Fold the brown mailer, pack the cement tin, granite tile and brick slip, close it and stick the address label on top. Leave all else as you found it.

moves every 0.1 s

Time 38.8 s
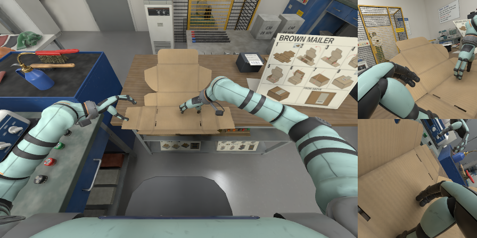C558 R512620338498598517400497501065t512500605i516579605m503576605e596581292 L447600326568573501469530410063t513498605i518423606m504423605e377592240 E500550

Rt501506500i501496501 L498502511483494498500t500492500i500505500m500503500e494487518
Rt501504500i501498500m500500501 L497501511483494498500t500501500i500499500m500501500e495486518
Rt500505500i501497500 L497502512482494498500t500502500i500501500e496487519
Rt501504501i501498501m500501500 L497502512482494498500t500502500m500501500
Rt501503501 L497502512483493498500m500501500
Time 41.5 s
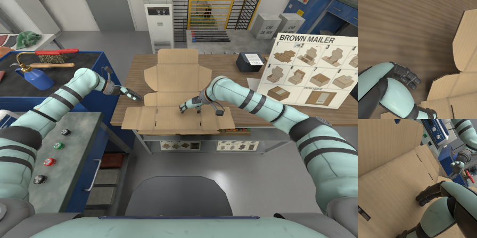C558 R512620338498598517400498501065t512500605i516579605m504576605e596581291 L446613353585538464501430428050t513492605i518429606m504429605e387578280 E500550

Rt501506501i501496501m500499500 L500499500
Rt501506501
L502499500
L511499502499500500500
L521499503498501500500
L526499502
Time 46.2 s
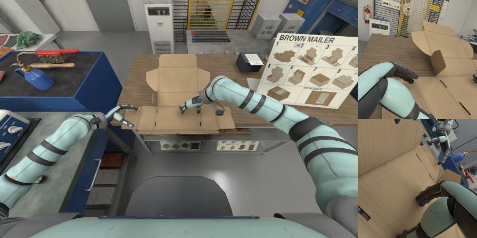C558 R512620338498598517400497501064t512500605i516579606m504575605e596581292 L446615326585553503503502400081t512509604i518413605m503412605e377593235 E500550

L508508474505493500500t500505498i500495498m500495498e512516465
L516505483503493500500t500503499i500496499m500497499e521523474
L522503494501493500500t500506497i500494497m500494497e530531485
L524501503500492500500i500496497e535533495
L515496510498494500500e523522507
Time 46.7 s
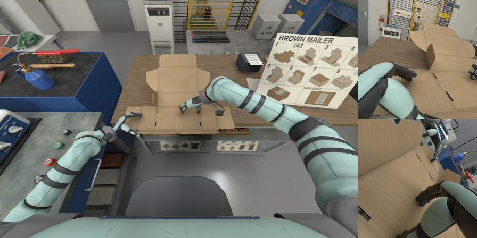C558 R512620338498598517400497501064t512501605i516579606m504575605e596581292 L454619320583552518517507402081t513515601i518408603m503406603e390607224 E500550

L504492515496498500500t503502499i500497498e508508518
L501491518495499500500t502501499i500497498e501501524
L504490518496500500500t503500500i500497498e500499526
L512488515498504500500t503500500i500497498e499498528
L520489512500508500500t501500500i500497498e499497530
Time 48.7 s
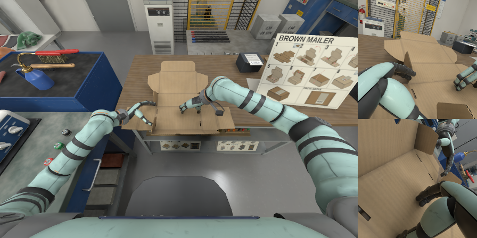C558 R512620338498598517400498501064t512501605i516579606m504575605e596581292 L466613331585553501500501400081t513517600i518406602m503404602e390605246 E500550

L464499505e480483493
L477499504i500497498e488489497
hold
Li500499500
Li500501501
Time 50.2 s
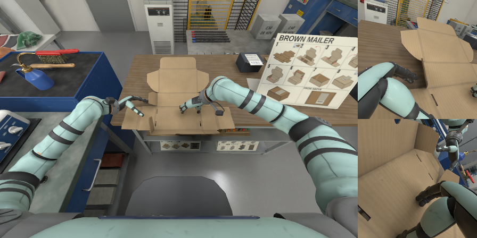C558 R512620338498598517400498501064t512501605i516579606m504575605e596581292 L457611339585552490500482402079t513508604i517417606m503415605e383596255 E500550

L502496512490500500500t500490501i500502500
L502496512490500501500t500494500i500502499m500506501
L504495510491500501500t500496500i500504499m500506501
L507494507493500500500t500496500i501503498m500505500
L514491501t500496500
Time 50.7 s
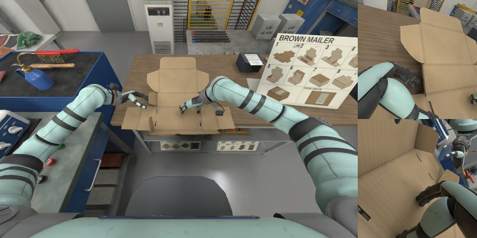C558 R512620338498598517400498501064t512501605i516579606m504575605e596581292 L460609344585550482500466406061t513498605i518425606m503424605e385590266 E500550

L521489497t500489500i500497500m500504499
L524491497t501476498i499508501m500508499
L524496498t500501500i500502499m500499500
L515498499500500500500m500497501
L502500500
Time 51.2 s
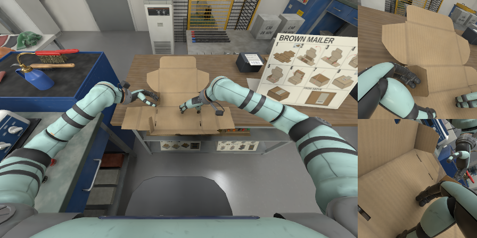C558 R512620338498598517400498501064t512501605i516579606m504575605e596581292 L470606343585550482500466406053t513493605i518427605m503426605e388591271 E500550

L481501501i501497499m500499500e494500492
L467502502i500498500
L476502501
L491501500i500500501
hold
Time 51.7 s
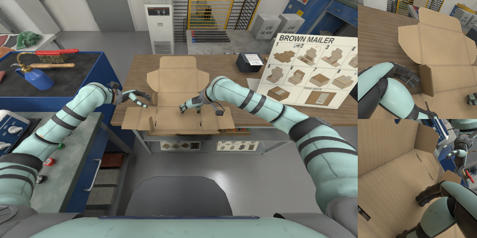C558 R512620338498598517400498501064t512501605i516579606m504575605e596581292 L461607343585550482500466406058t513496605i518425605m503426605e385590267 E500550

hold
hold
hold
L492479500
L485461500501500501500t500501500i500499500m500499500
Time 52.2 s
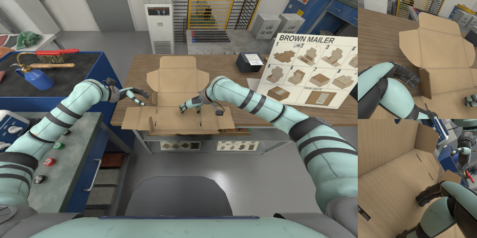C558 R512620338498598517400498501064t512501605i516579606m504575605e596581292 L458601343585550482500466406058t513496605i518425606m503426605e383587267 E500550

L487468497504502504500
L494482495508504507500t500502500m500498500
L498491494511505509500i500499500
R501503500 L499495493512505510500t500502500i500498500m500498500
R506491500499501501500 L500497493512505511500
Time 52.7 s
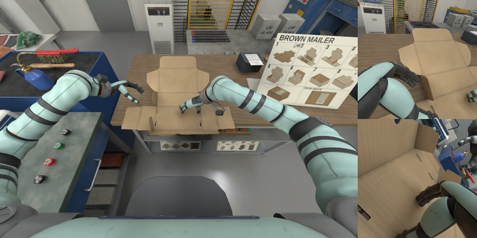C558 R513620338498599517400498501062t513502605i517578606m504575605e596580291 L455594340574566487497484401062t513498605i518423606m503423605e378580266 E500550

R513478500498501505500 L501497493513506511500t500502500i500498500m500498500
R524478500497501510500t500504500i501498500 L501497491513506511500t500502500e500503496
R533487500496501515500t500504500i500498500m500499500 L501497490513505511500t500503500i500498500m500498500e500503495
R537494500495501517500t500497499i500501499m500501500 L502497491513505511500t500502500
R538496501495502518500t500503500i500499500m500497500 L502497491512506510500t500502500i500498500m500498500
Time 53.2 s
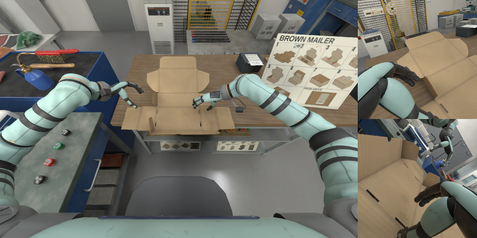C558 R527612338474596510404474504056t513506605i517575606m504575605e607580282 L455594336558582499488507401068t512501605i518421606m503421605e377580263 E500550

R537496502495502518500t500497499i500502499m499500500 L501498492512506510500
R535496502494502517500t500501500i500499500m500499500 L500498492512505511500t500502500i500498500m500498500
R525497502491505512500t500508500i500495500m500497500 L500498492512505511500
R514498502489508506500t500498500i500499500m500500499 L500498491513506511500t500502500i500498500m500498500
R507497502487509502500m500501500 L500498491513506511500
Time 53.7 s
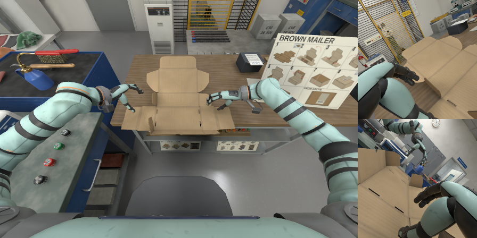C558 R540610340454589499413455520052t513508605i517573606m504573605e612583273 L455593332540591515474526407073t512504605i518418606m503418605e375580260 E500550

R503497503485510501500m500501500 L500499491512505511500t500501500i500498500m500498500
R502497503485511500500 L500499491512505510500
R502497503485511499500 L500498491513506510500t500502500m500498500
R502497503485511499500 L500498491513506511500
R502497503486511500500t500501500i500499500 L502498492511506511500t501500500m500501500
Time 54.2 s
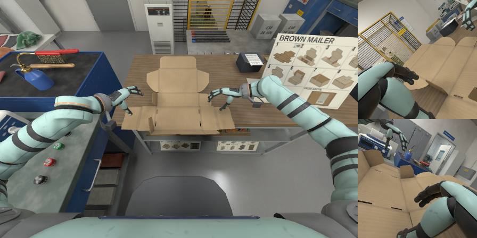C558 R541609342452586483420465549057t513505605i517574606m504574605e614579275 L454593329523591533457540419078t512506604i518416606m503416605e375582256 E500550

R502497503486510500500t500504500i500497500m500498500 L509498495503509509500t500494501i499503501m500502500
R502497503485510500500t500500499i500499500m500499500 L516497499495512508500t500498500i499501500
R503497503485511500500t500505500i500496500m500498500 L518496501492513508500t500495501i500503500m500502500
R503498503486511499500t500499500i501500500m500499500 L519496500491514508500t500485501i500509501m500506500
R502497502486511499500i500501500m500501500 L519495499491514508500t500499499i500501499m500502500
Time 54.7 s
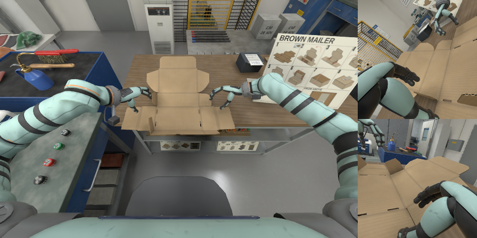C558 R542608343448580470432484572052t513507605i518571606m504572605e615574276 L463593328514597520434524429061t513495606i518423607m503421605e377574268 E500550

R502497502485511500500m500501500 L519495499492514508500t500496500i500502500m500503500
R503497502486510500500 L519496499492514508500t501484499i500511500m500507500
R502497502486510500500 L519496500491514508500t500502499i500501499m500501500
R502497503485511499500 L521497500492513507500t500500499i500500499m500502500
R503498503485511499500 L524499501493511506500t500511499i500494499m500497500
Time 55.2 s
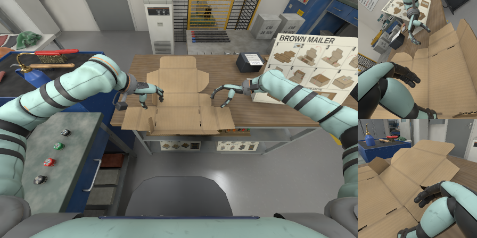C558 R544607345441570459449507586054t513506605i517572606m504573605e616568278 L474592328502600502416503446055t513493605i518425605m503424605e386567285 E500550

R503497502486511500500 L534505503496507504500e533505528
R502497501486511500500t500501500i500499500m500499500 L541513504e537516524
R502497501485510499500t500504500i500498500m500498500 L532525505t500502500
R502497502485510499500t500501500i500499500m500499500 L518536506
R501497502486511500500 L506543507
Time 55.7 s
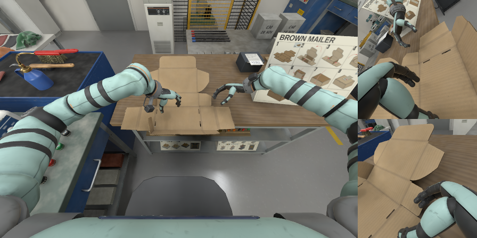C558 R544606346433558454467533589051t513508605i517571606m504572605e616563280 L489605331499600499413499450064t513499605i518423605m503422605e401574294 E500550

R501497502486511500500 L500544506
R502497502485510499500 L499533502
R502497501485510499500 L499520500
R502497501486511499500 L499515499
R502497502486511500500t500499500i500501500 L499513499
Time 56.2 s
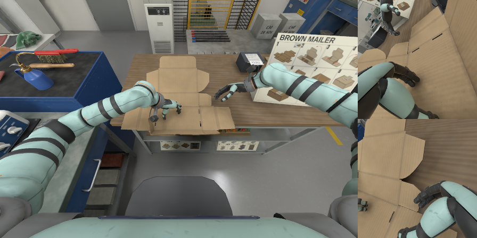C558 R546605347423545454485557581051t513507605i517571606m504572605e615559282 L490620333500600500413500450063t513499605i518423605m503423605e404584290 E500550

R502497502486510500500t500504500i500498500m500498500 L499507499
R502499502485510499500t500501500i500499500m500499500
R501500505486510499500t500506500i500496500m500498500
R500504509488509500500t500499500i500501500m500501500
R498515521493506500500i500501500m500501500
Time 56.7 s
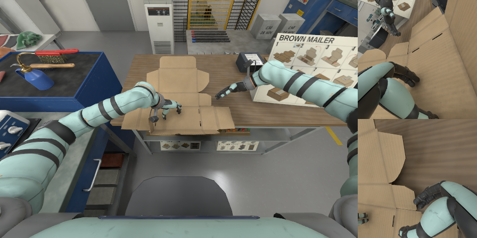C558 R547607352416534459499576565047t513510605i517570606m504571605e613558286 L490620333500600501414501450063t513499605i518423605m503423604e404585290 E500550

R497525530m500501500
R497518521500500499500 Lm501500501
R498505507 Lm501500502
hold
Lm500499502
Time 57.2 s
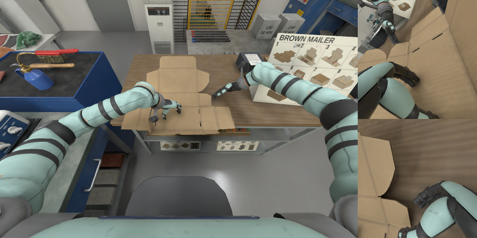C558 R546613359416534459500577564050t513508605i517571606m504571605e605563292 L490620333501600501414501450063t513499605i518423605m504423605e404585290 E500550

hold
R499499500e497512498
Re496523496 Lt500499499
Re494527495
Re491528496 Lt499499500
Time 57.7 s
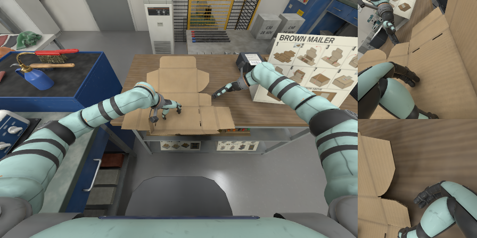C558 R546613359416534459500577564050t513508605i517571606m504571605e603571291 L490620333501600501414502450063t513498604i518423605m503423605e403585290 E500550

Re489527496
Re486526497 Lm500499502
Re483525498
Re480524499
Re478523500
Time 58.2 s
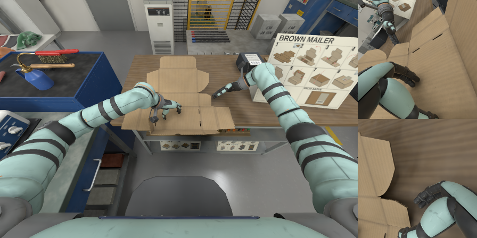C558 R546613359415534459500576564050t513508605i517571606m504571605e596585289 L490620333501600502414502450063t513498604i518423605m503423605e403585290 E500550

Re480518501 Lm500498501
R499500499
hold
hold
R490498501
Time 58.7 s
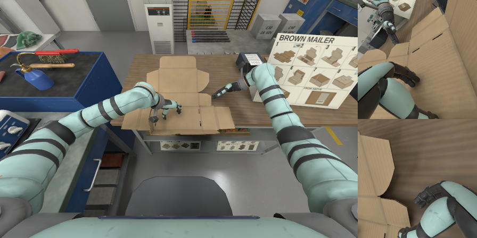C558 R545613359416534459500576564050t513508605i517571606m504571605e591590288 L490620333501600501414501450063t513498604i518423605m503423605e403585290 E500550

R480498502499499501500 Lm501498502
R476498501
R477497499501500500500
R486493491504500500500 Lt499501500
R496490483506500500500e508513484
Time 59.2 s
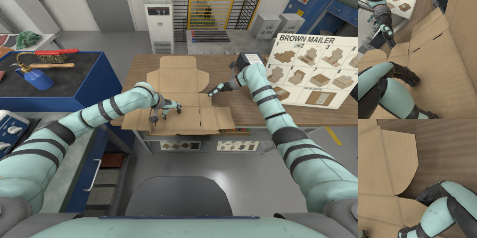C558 R535611357416536459499574567050t513508605i517571606m504571605e589592288 L490620333501600501414502450063t513498604i518423605m504423605e404585290 E500550

R501489480508500500500 Lt499501500
R501489478508500500500
R497487475507500501500
R491487474505499501500 Lm500497501
R483488480498499500500m500499500
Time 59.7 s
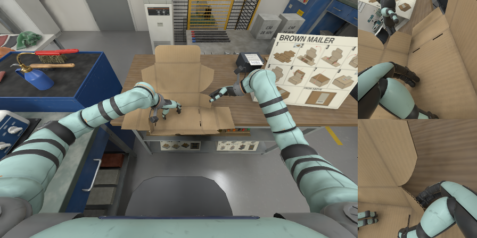C558 R533605345416540465500566575051t513508605i517572605m504571605e595598277 L490620333501600502414502450063t512499604i518423605m503423605e403585290 E500550

R475490489491499500500i501498500e494495510
R468496497489499501500e485496516
R465503502490500501500i501497500e480498517
R467509506494500500500e477501515
R472512509
